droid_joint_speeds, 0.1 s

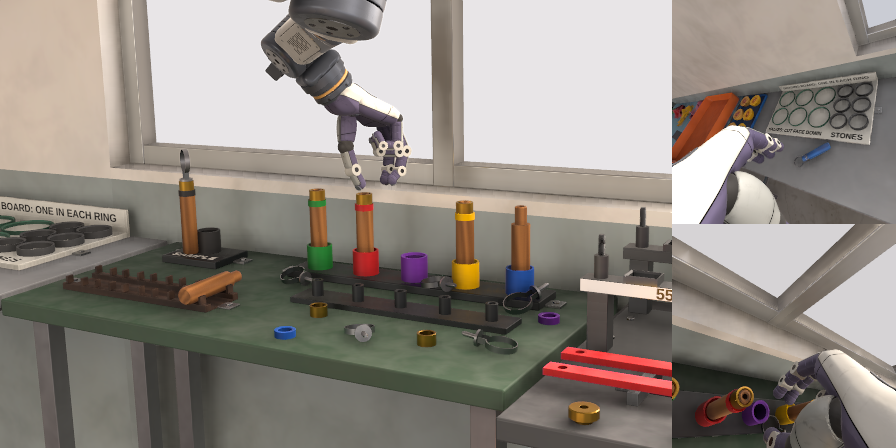R joints 21 68 -31 80 31 -77 81, 468 -653 960, -12 -6 -99, 29 -96 3, 32, tips 15 24 124, 24 69 126, 7 71 126, -10 40 66, -21 39 60. L joints 56 4 -45 93 17 -103 46, 609 -4 1148, 0 0 -100, -100 0 0, 96, tips 15 12 123, 21 -106 124, 4 -106 125, -13 -107 122, -28 -104 102. Torso joints 843. Base. Camera -955 -277 1220, 95 -21 -22, -23 -97 -3

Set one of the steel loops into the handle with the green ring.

[-0.13, 0.08, -0.07, 0.12, -0.07, -0.10, -0.01, 0.69, 0.000, 0.000, 0.000, 0.000, 0.000, 0.000, 0.000, 0.000, 0.000, 0.000, 0.000, 0.000, 0.000, 0.000, 0.000, -0.01, 0.02, 0.01, 0.02, 0.01, 0.00, 0.00, 0.00, 0.000, 0.000, 0.000, 0.000, 0.000, 0.000, 0.000, 0.000, 0.000, 0.000, 0.000, 0.000, 0.000, 0.000, 0.000, 0.001, 0.000, 0.000, 0.00]
